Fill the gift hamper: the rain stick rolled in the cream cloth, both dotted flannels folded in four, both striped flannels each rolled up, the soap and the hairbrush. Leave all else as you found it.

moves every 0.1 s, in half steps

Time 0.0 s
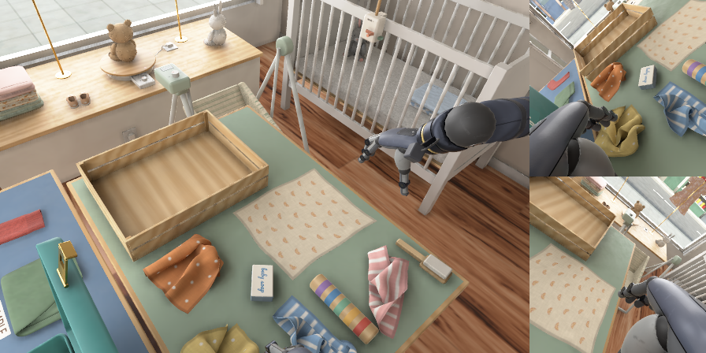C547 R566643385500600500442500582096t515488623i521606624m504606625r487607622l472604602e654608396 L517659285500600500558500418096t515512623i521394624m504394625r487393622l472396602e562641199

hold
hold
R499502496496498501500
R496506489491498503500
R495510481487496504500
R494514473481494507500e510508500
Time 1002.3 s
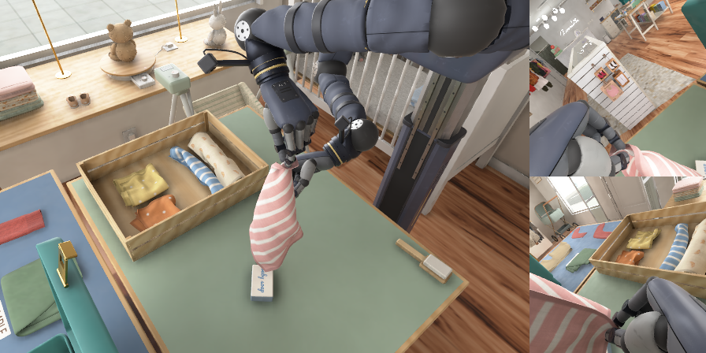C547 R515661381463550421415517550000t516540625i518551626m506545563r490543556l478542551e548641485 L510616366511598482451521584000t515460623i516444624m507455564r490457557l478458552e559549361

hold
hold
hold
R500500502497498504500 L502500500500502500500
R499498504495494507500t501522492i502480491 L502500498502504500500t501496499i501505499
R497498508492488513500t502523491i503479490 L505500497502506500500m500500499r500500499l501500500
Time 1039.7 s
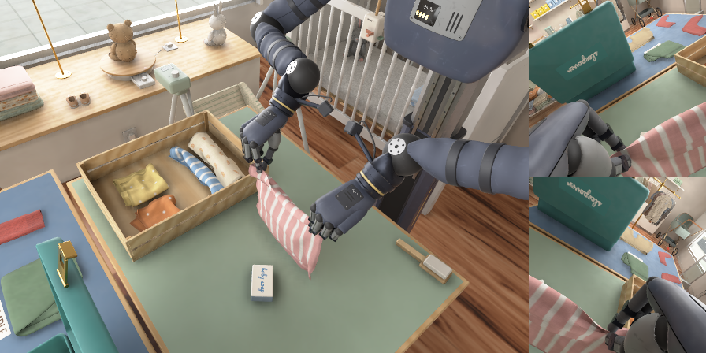C547 R499652396496599484418488444000t514535624i518548625m506544565r490542558l478541553e502616496 L528653356479597508581512558000t516464625i517449626m506455563r490457556l478458551e614574318

R513522506503500496500 L513528508503500496500
R516524511503500496500 L515528509503500496500
R520524513503500496500 L518528513503500496500e497512504
R524524516503500494500 L524526516503500496500
R525524518503500494500 L527526519505500495500
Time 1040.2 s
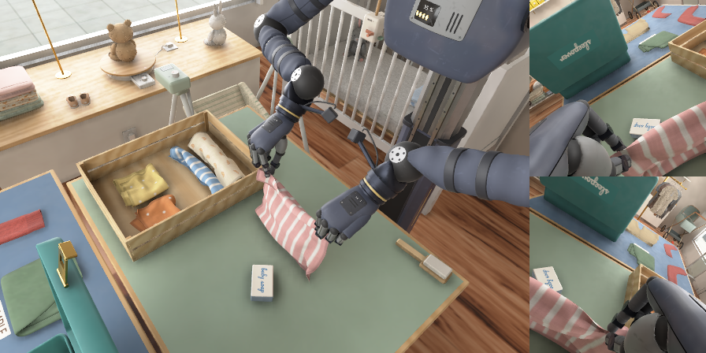C547 R505658399500599487417493444000t514535624i518548625m506544565r490542558l478541553e504618497 L533660359483598511581508558000t516464625i517449626m506455563r490457556l478458551e614578319

R529528521503500494500 L529526519505500493500
R531528519505500495500 L529526521505500493500
R529528519505500493500 L529528521505500493500
R527528519505500493500e504502511 L529528519505500493500
R527530521506500491500 L527528519505500493500
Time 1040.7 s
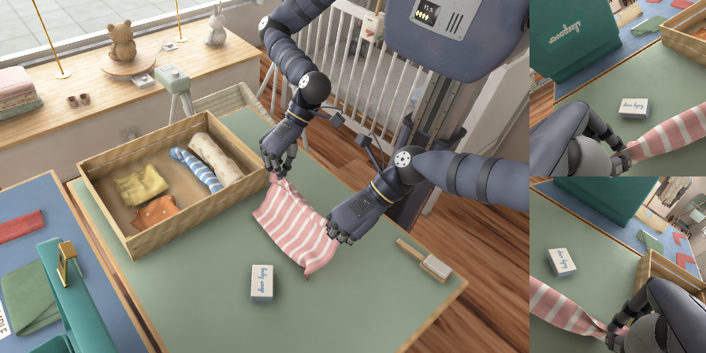C547 R512665404505599491417499444000t514535624i518548625m506544565r490542558l478541553e507620501 L540667364488598516581500559000t516464625i517449626m506455563r490457556l478458551e616582320

R527532519506500491500 L527530521506500491500e497510504
R527532519508500491500 L527532521506500491500e495508503
R527532519508500489500 L527532519506500489500
R527532519508500489500 L527530519508500489500
R527532519508500489500 L525530518508500489500
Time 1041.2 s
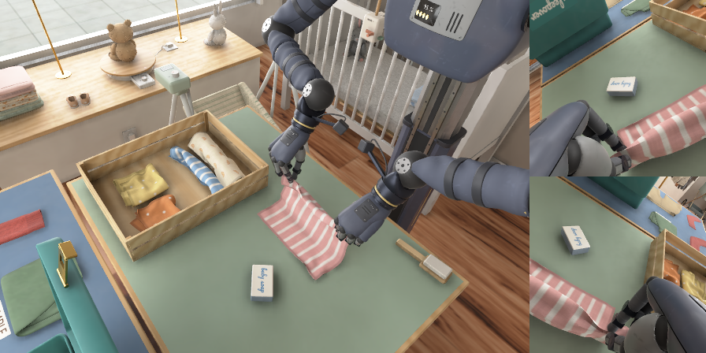C547 R520674410515599498418511444000t514535624i518548625m506544565r490542558l478541553e510622503 L548676370498597522581489558000t516464625i517449626m506455563r490457556l478458551e616585321

R525532518508500487500 L526530516508500487500
R526532516509500485500 L525530518510500486500
R524530516510500486500 L524530516510500486500
R522532516510498486500 L522530516510500486500e487504504
R520532513511498484500 L520530513510500486500e483500503
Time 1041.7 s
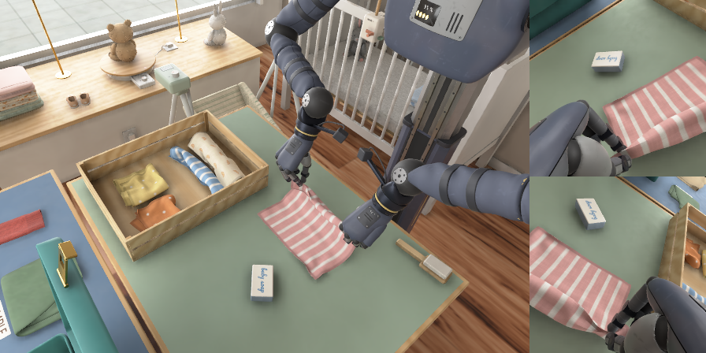C547 R527683415528596507421527446000t514535624i518549625m506544565r490542558l478541553e512623503 L555684375510595531578473556000t516464625i517449625m506455563r490457556l478458551e614588322

R520530513511500484500 L518528513511500484500
R516526511511500484500 L516524511511500484500
R514526510510500486500 L514522510510500486500
R511522508510500487500 L511520508508500487500
R509518508508500487500 L509518506508500487500e495508505
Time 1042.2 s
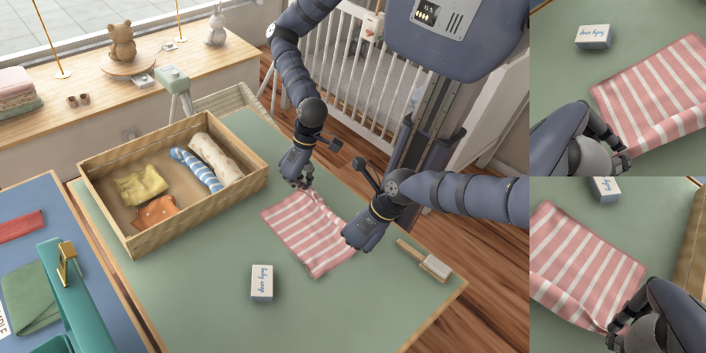C547 R531690418540590516425543449000t514535624i518548625m506544565r490542558l478541553e513624502 L559690378522589539573458553000t516464625i517449625m506455563r490457556l478458551e610589323

R505512505506500489500 L508512503508500489500e503510505
R506508503505500493500 L506508503505500493500e506510503
R504504501
hold
hold
hold
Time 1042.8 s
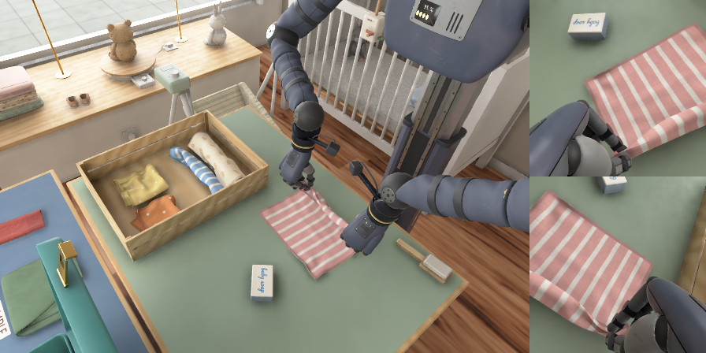C547 R532691418544588519427547450000t514535624i518548625m506544565r490542558l478541553e513625501 L560692378526587542571453552000t516464625i517449625m506455563r490457556l478458551e611590324

R500504500500500498500 L500502502502500498500
R500506500503500496500 L500506502503500496500
R500510500505500495500 L500510500505500493500
R498512500505500493500 L500510500506500491500
R498512500506500491500 L500510500506500491500
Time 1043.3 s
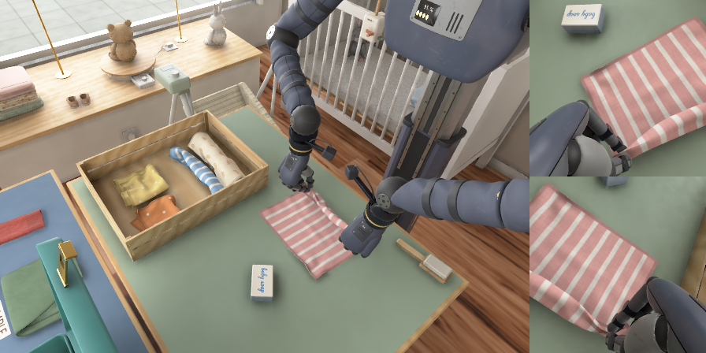C547 R532693418549585521430552452000t514535624i518548625m506544565r490542558l478541553e513625499 L560693379531584546569447550000t516464625i517449625m506455563r490457556l478458551e609590325

R498510498506500491500 L500510500506500491500
R495508495506500491500 L498510500505500493500
R491508492505500493500 L496508497505500493500
R487508492505500493500 L497508495505500493500
R487508492505500493500 L495506495505500493500e493504505
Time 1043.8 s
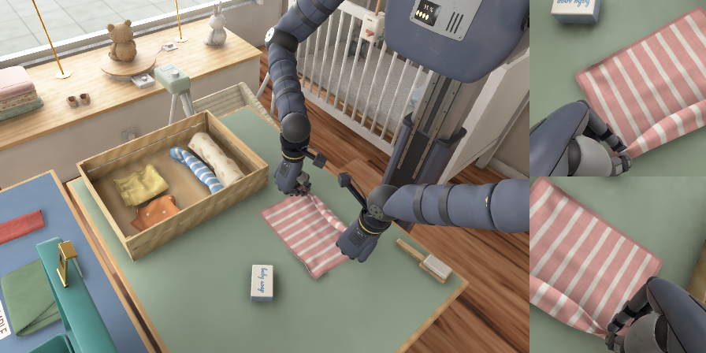C547 R531695417554580525433559455000t514535624i518548625m506544565r490542558l478541553e512625496 L560695378536579549565441548000t516464625i517449625m506455563r490457556l478458551e605590326

R485508491505500493500 L493508495505500493500e497510506
R487508492505500493500 L491508494506500491500e495512507
R491506494506500491500 L493508495506500491500
R495504495505500493500 L494506497505500493500
R500506500505500493500e494496489 L500506500505500495500
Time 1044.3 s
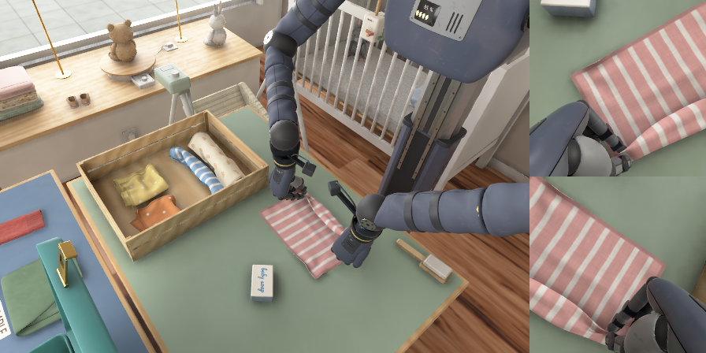C547 R528697415560574530438567458000t514535624i518548625m506544565r490542558l478541553e511625491 L558697377542573554560433544000t516464625i517449625m506455563r490457556l478458551e604592328

R507506505505500495500 L500504500505500495500
R507504507503500496500 L500504500503500494500
R507502505503500496500
R504502503
L502500500
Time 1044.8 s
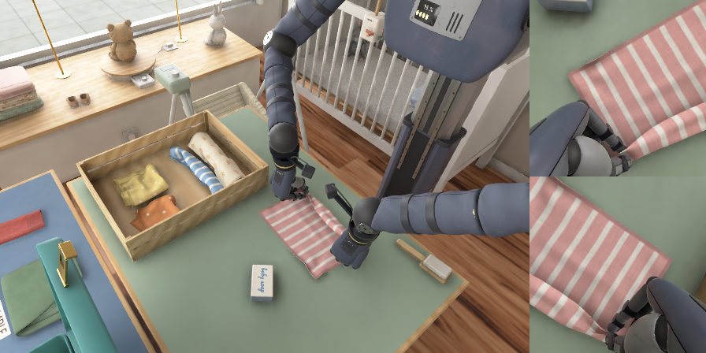C547 R530698417563571531441570460000t514535624i518548625m506544565r490542558l478541553e511625490 L559698377544571555558431543000t516464625i517449625m506455563r490457556l478458551e603593328

hold
hold
hold
R498500500 L498500500
hold
R496500497 L496500497
